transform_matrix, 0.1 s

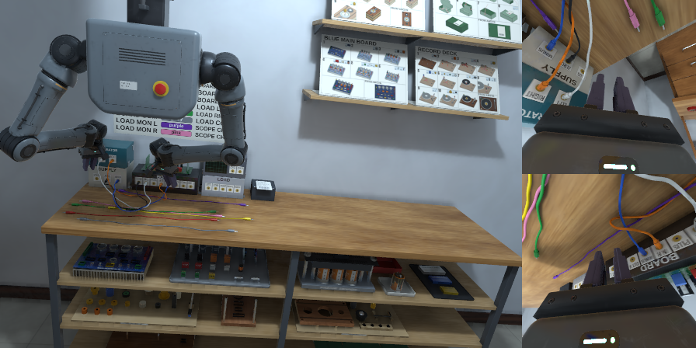R 388 -45 895, 35 -23 -91, 56 83 1, 20. L 381 319 949, 32 27 -91, -64 77 0, 20. Base. Camera -1291 -240 1549, 94 -12 -32, -9 -99 11
right matrix: -0.748 0.562 0.352 0.388 0.512 0.827 -0.232 -0.045 -0.422 0.006 -0.907 0.895; gripper: 0.020
left matrix: -0.697 -0.641 0.323 0.381 -0.580 0.768 0.273 0.319 -0.423 0.003 -0.906 0.949; gripper: 0.020
base: 0.000 0.000 0.000

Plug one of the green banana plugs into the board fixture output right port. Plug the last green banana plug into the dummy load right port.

right matrix: -0.680 0.659 0.322 0.375 0.596 0.752 -0.282 -0.078 -0.428 0.000 -0.904 0.895
left matrix: -0.600 -0.750 0.278 0.365 -0.679 0.661 0.318 0.322 -0.422 0.002 -0.907 0.940
